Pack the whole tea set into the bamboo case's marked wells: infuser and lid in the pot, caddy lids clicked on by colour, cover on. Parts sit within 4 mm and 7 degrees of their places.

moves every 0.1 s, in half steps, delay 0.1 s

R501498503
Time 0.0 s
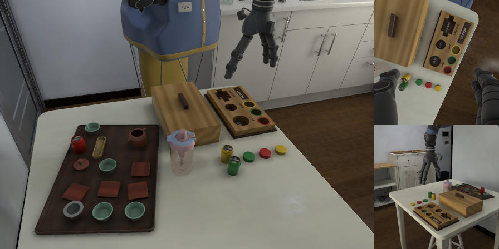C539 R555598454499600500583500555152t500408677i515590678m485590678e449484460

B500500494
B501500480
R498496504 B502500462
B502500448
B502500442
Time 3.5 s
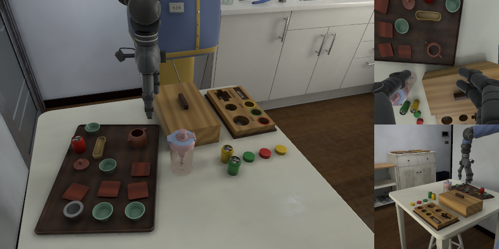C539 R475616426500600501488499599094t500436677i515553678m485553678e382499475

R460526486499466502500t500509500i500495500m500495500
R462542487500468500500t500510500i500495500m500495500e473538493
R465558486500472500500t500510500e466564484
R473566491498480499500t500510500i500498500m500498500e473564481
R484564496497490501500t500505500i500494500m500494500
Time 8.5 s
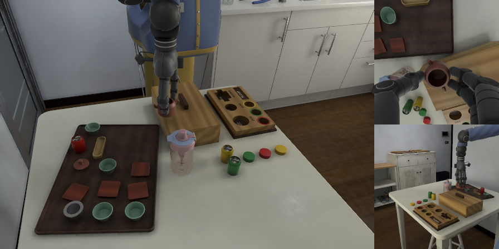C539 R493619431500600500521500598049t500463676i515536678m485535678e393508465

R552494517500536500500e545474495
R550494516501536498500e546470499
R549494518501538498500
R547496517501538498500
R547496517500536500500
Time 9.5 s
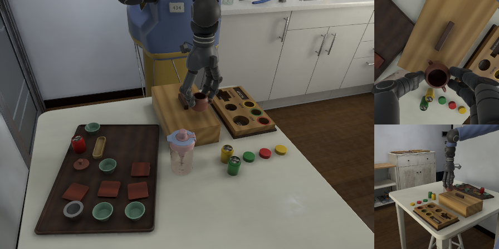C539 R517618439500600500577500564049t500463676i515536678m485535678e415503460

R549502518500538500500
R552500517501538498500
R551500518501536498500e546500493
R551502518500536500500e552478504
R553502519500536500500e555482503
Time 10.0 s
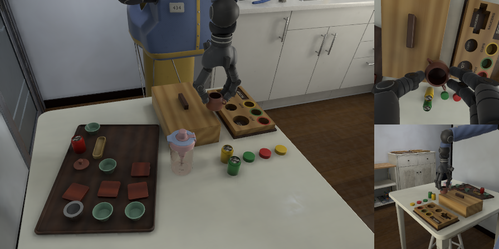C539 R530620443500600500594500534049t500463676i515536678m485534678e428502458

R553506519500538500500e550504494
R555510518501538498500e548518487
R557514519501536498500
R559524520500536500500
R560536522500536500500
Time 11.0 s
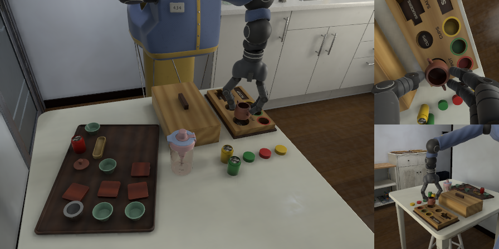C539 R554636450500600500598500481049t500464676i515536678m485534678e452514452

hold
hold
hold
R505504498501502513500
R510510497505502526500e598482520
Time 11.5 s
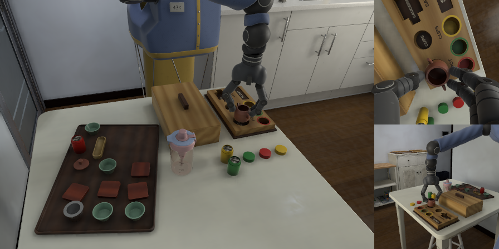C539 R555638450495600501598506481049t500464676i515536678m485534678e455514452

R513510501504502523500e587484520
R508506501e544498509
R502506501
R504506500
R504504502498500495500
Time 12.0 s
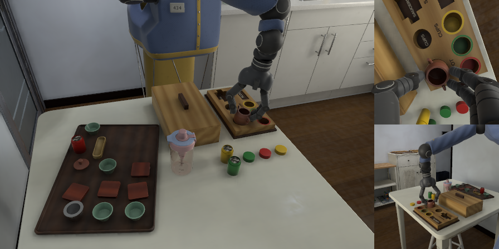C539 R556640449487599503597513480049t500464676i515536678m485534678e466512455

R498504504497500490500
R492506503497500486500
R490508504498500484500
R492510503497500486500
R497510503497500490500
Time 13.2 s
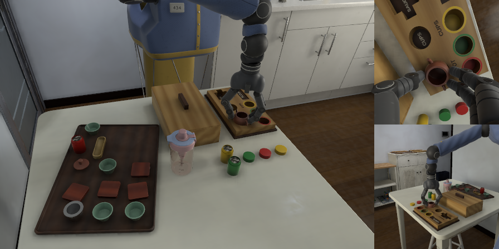C539 R554644450501600500598499480049t500463677i515536678m485533678e453517451

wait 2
Rt500507499i500493499m500496499
Rt500502500i500498500m500498500
Rt500499500i500501500m500501500
Rt500498500i500502500m500502500
Rt500497500i500503500m500503500
Rt500496500i500504500m500504500
Rt500494500i500506500m500508500
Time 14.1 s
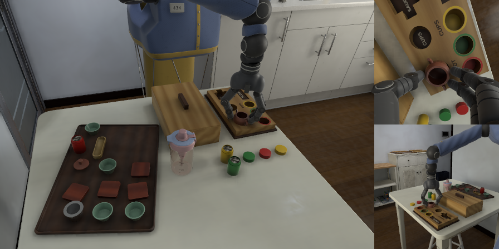C539 R554644450501600500598499480054t500461677i515539679m485537678e453517451

Ri500504500m500506500
Ri500502500
hold
R502496501
R502484501
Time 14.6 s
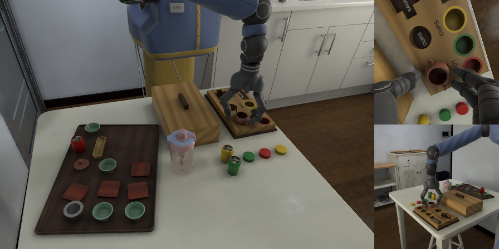C539 R554644450501600500598499480065t500456677i515543678m485543678e453517451

R500468500t500504500i500495500m500495500
R495448491500498500500t500505500e491470511
R490436477500494500500t500505500i500494500m500495500e485462516
R480442453500486500500t500505500i500494500m500494500e478470513
R470460431499480502500t500501500i500499500m500499500e475482507
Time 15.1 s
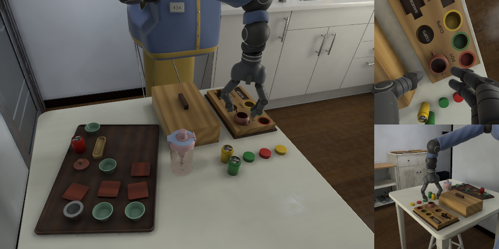C539 R551631442501600500599499487052t500462677i515537679m485536678e449509454

R466476415499474502500t500504499i500497499m500496499e477490504
R463484410500472500500t500503500i500497500m500498500e481494503
R463488410500470500500t500504499i500496499m500497499e484496502
R463490411497470501500t500506499i500494499m500494499e491498501
R463496416497472501500t500501500i500499500m500499500e496502498
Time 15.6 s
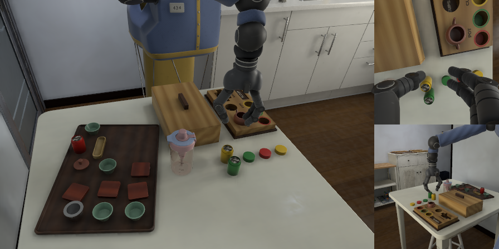C539 R541628418500600501599499514042t500467676i515532678m485532677e444506455

R466506424497478501500t500499501e500508496
R476524443497486501500
R486538466497492501500
R495538487i500501500m500501500
R498526499
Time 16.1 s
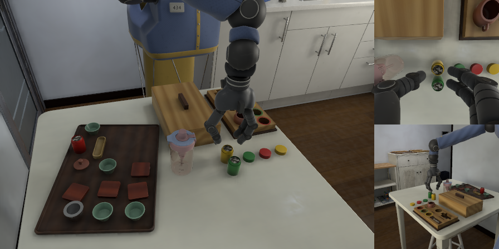C539 R536636406500600500597500524045t500465677i515533678m485533678e444510453

R501510503498500499500
hold
hold
R501498503
R501500503
R503510503
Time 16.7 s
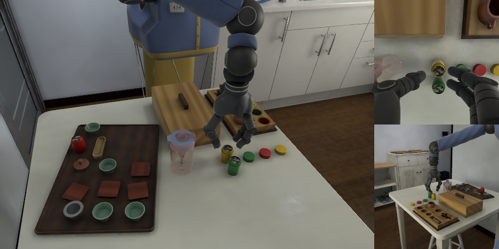C539 R536637406500600500597500524045t500465677i515533678m485533678e443511453

R505522504
R505534504
R503540503t500505500i500496500m500496500e513526490
R501534503t500503500i500498500m500498500
R501520503500500500500t500506498i500496499m500496499
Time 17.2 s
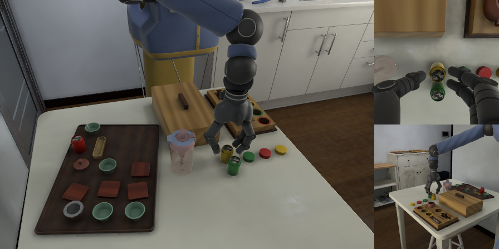C539 R537646406500600500597500524040t500468677i515531678m485531678e445516451

R501508503t500501500i500499500m500499500
Rt500504499i500497499m500497499
Rt500500501i500498501m500498501
Rt500502500i500499500m500499500
Rt500502501i500498501m500498501
Rt500505500i500495500m500495500
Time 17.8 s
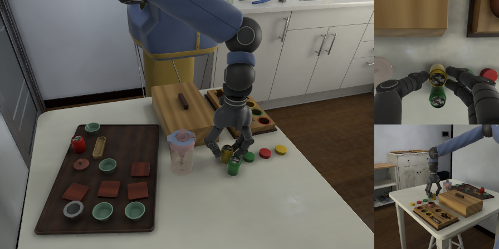C539 R537647406500600500597500524034t500472676i515529678m485529678e445517451

hold
Rt500500499i500499500m500495500
Rt500501500i500498500m500499500
Rt500505499i500496499m500498499
Rt500508498i500494498m500497499
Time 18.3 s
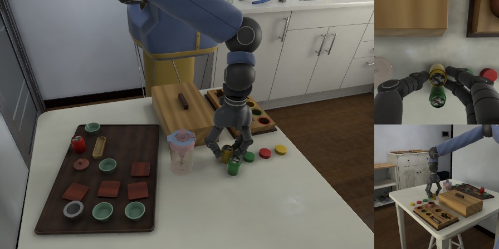C539 R537647406500600500597500524031t500472677i515527679m485525678e445517451

R501494503
R501480503
R503462508m500496499
R510442523
R518430542e502462516
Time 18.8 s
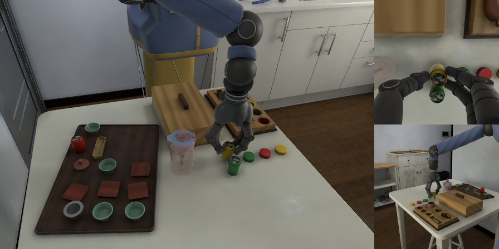C539 R538641408500600500597500524029t500474677i515527678m485525678e444513452

R529436568e508460518
R538452587e512470513
R543470597e518482509
R544478600t500507498m500495499e521488506
R543482602t500508498i500494499e526490506
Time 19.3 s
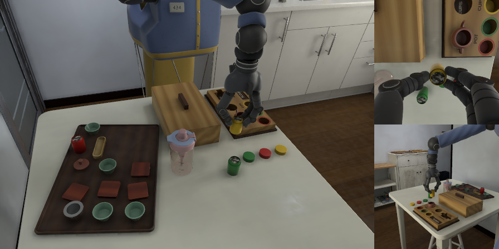C539 R547629430500600499597500524029t500474677i515526678m485525678e447505456

R545482602i500493498m500494498e527490507
R545482602e530492506
R545482602e534492507
R543482602e538492507
R543488602e538494507
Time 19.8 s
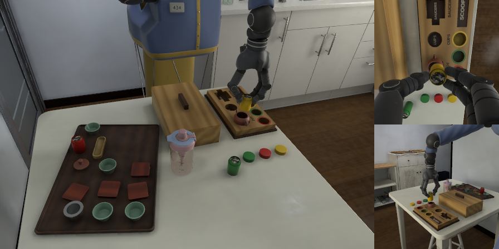C539 R559625460500600499597500524028t500474677i515526678m485524678e456500459

R540500598e545502505
R537518590e548514500
R527538565e542528491
R519552538e532538485
R508548518e517534485
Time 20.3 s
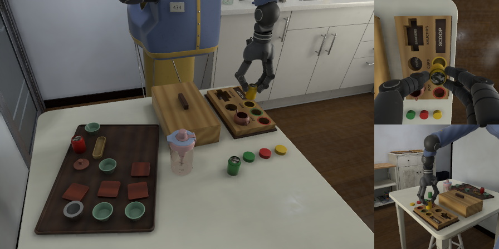C539 R566632476500600499597501524028t500474677i515526678m485524678e468504459

R501532507
R500512504
hold
hold
R502498501
hold
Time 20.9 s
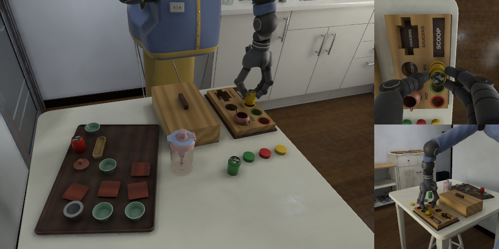C539 R567637477500600500597500524028t500474677i515526678m485524678e469507458

hold
R506502502497500514500
R510508502494500526500
R514510503494500521500
R507508503495500511500
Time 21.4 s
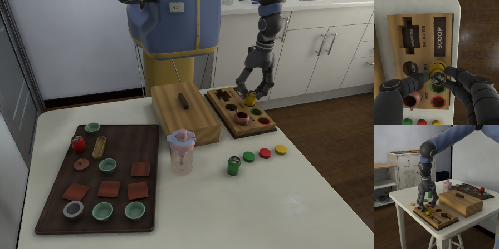C539 R568639477488599497596512524028t500474677i515526678m485524678e481505462

R503506503
R505506504500500500500
R502506501502500494500
R498504499503500488500
R494504500502500484500
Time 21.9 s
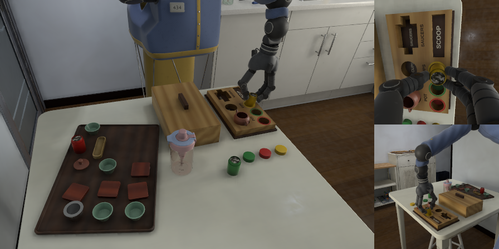C539 R568640477490600498597510524028t500474677i515526678m485524678e480507460

R491508501504500484500e445518476
R493514501503500488500
R496516500501500492500
R499512502
R501508503501500498500
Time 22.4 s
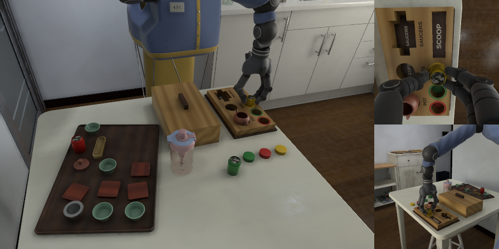C539 R567644477500600499597501524028t500474677i515526678m485524678e471511456

R501506503
Rt500509497i500495499
hold
hold
R499496502
R501484503
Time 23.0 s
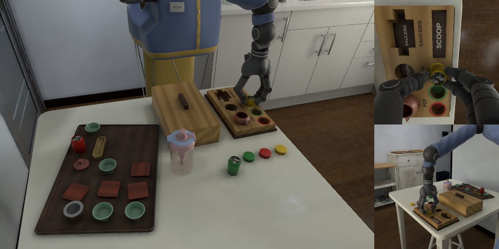C539 R567644476500600500597500524028t500475676i515526678m485524678e470511456

R501472503
R501464503
R501468503
R501476503e497484507
R501486503
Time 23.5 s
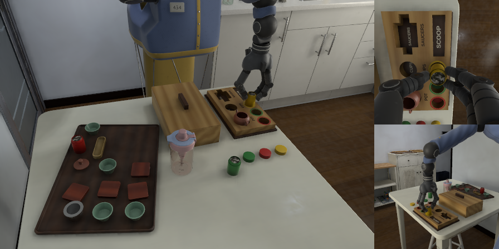C539 R567637477500600500597500524028t500475676i515526678m485524678e469507458

R501494503
hold
hold
R507502505497500514500
R510504506494500526500
R512506507494500521500
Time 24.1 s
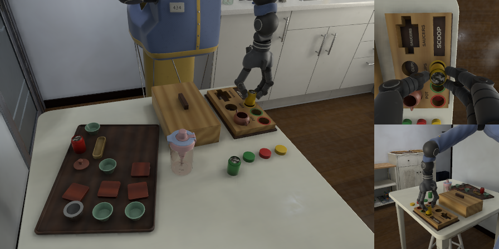C539 R567637477494600499597506524028t500475676i515526678m485524678e478505461

R507506505495500511500
R501504503
R505504504500500500500
R504506502502500494500
R497506501503500488500
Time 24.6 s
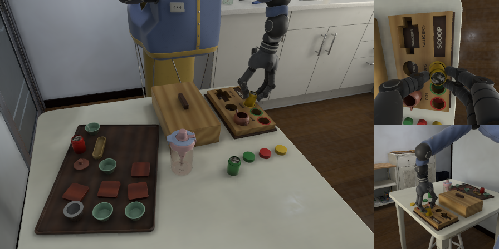C539 R569640477488599497596513524028t500475676i515526678m485524678e482506462

R492504499504500484500t500507498i500495499
R491506501504500484500t500506499i500496500m500496499
R494512500503500488500t500506498
R496516500501500492500
R497514501i500495499e489514491
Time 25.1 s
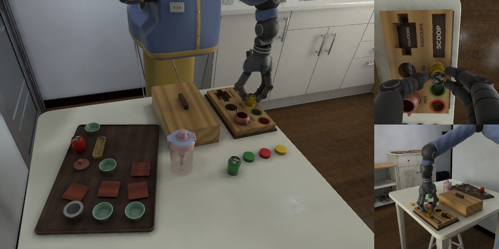C539 R567642477499600500597501524028t500474677i515527679m485525678e471511456

R499508502501500498500e497506497
R501504503
hold
Rt500507498i500494498m500494498
Rt500508498
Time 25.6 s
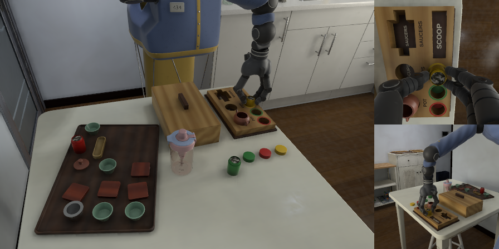C539 R567644477500600500597500524028t500474676i515526679m485525678e470511456

Rt500506498i500495499m500495499
Rt500502499i500499500m500499500
Rt500499500i500501500m500501500
Rt500498500i500503500m500503500
Rt500497500i500504500m500504500
Rt500496500i500505500m500505500
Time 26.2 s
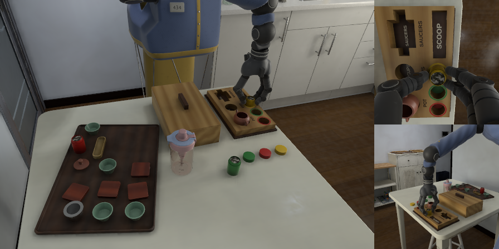C539 R567644477500600500597500524033t500472677i515529678m485527678e470511456

Rt500494500i500505500m500505500
Ri500503500m500504500
hold
hold
R501496503
R499482502
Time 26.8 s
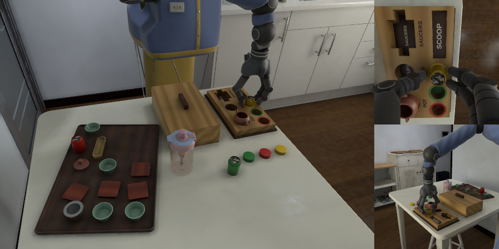C539 R567644477500600500597500524044t500466677i515533679m485532678e470511456

R499466497t500499500m500501500
R495448481
R489438459m500501500
R480444433e458472507
R473458413e457478504
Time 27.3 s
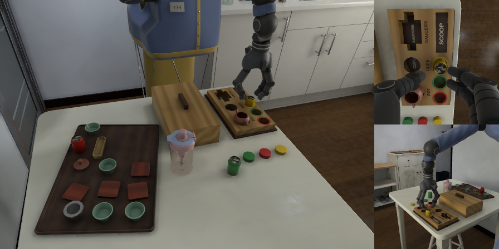C539 R565633470500600500597500524045t500465677i515533679m485533678e463504458

R469474405
R470482404
R471488402
R469488401e475500498
R469488401
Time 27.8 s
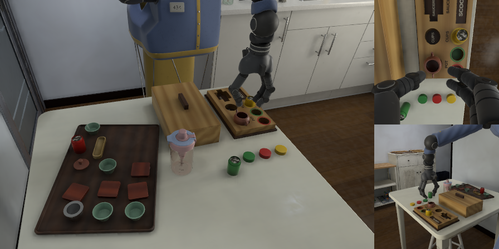C539 R556628441500600501597499524045t500465677i515533679m485533678e453503457

R470486404
R468488403497500501500
R468490403e497506497
R469490401e503506497
R471494402e509512495
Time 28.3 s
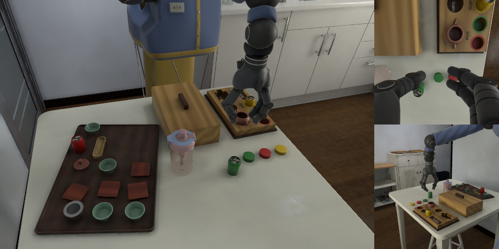C539 R547625414500600501597500524045t500465677i515533679m485533678e451504457

R471508406e513522490
R472522415
R480538438
R489548463e501562472
R495544485e495558474
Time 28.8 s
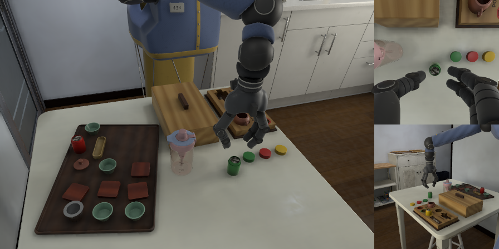C539 R541631395500600501597500524045t500465677i515533679m485533678e452513453

R499530497
R502512505
hold
hold
hold
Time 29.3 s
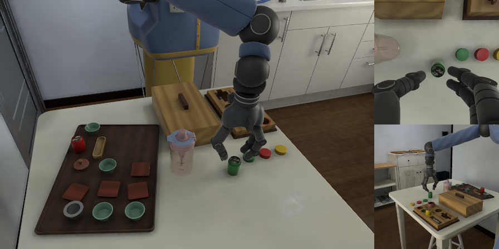C539 R541637394500600500597500524045t500465677i515533679m485533678e452516451

R502510501
R501522503
R503534503
R503538503t500504500i500496499m500496500
R501534503t500503499i500497499m500499500
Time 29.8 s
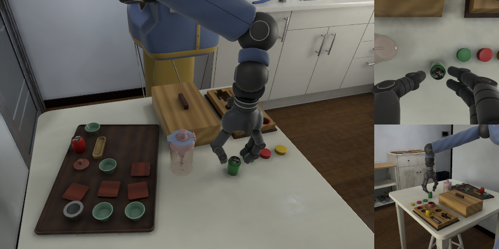C539 R541643394500600500597500524045t500465677i515533679m485533678e452521449

R499522502t500506499i500495499m500496500
Rt500501500i500499500m500499500
R500500504t500503500i500498500m500498500
Rt500500501
Rt500502500m500498500
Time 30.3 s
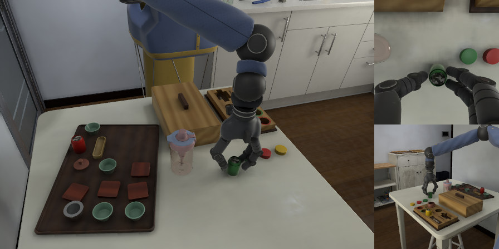C539 R541647394500600500597500524036t500470676i515529678m485530678e452523449

Rt500502500i500498500m500497500
Rt500505500i500496500m500496500
Rm500496500
Rt500499500i500501500m500496500
Rm500496500
Rt500503499i500498500m500499500
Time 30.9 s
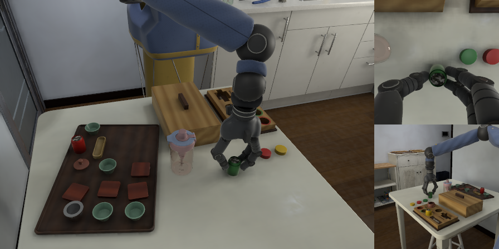C539 R541647394500600500597500524032t500472677i515527678m485525678e452523449

Rt500508498i500495499m500499499
Ri500496499
Rt500505499
R501488503i500496499m500497499
R503474503t500505499i500495499m500496499
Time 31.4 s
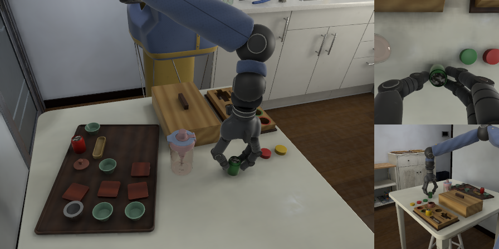C539 R541647394500600500597500524030t500474676i515527678m485525678e452523449

R507452514e505476509
R513434531e503462514
R524430553
R534444576t500506498
R540460592i500494498m500496499
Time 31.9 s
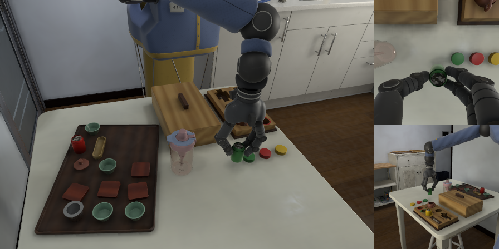C539 R544634402500600500597500524029t500474676i515527678m485525678e451513452

R543472597t500507498m500495499e511482509
R544480600i500493498e516484509
R545482601e521490506
R545482601e523492507
R544482600e526492506
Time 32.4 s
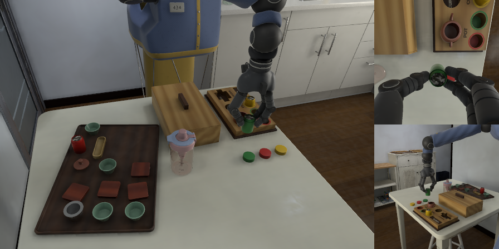C539 R557627431500600499597500524029t500474676i515527678m485525678e455508455

R545482601e527492507
R545482601e532494506
R543494597e535500505
R541510595e540508501
R533530578e538522496
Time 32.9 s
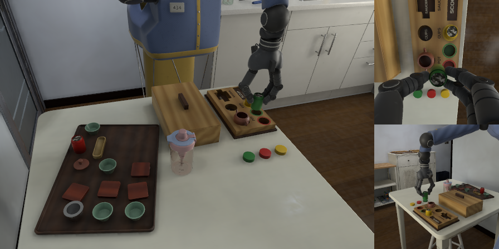C539 R567625454500600499597500524029t500474676i515527678m485525678e464506457

R523546550e531536489
R512550524e519536486
R504540510e509528489
R500522504
hold
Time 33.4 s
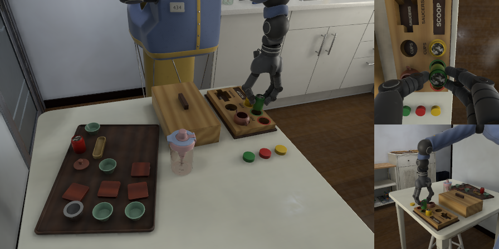C539 R571636463500600500597500524029t500474676i515527678m485525678e469512455

hold
hold
hold
R507504503499500513500
R511508505498500525500
R513510505497500523500
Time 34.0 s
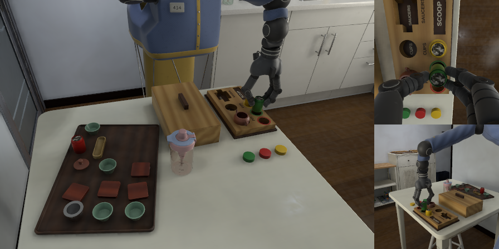C539 R572637463494600500597506524029t500474676i515527678m485525678e478512458

R507508503
R504506502498500504500
R505504504500500500500
R503504503500500494500
R497504501503500488500
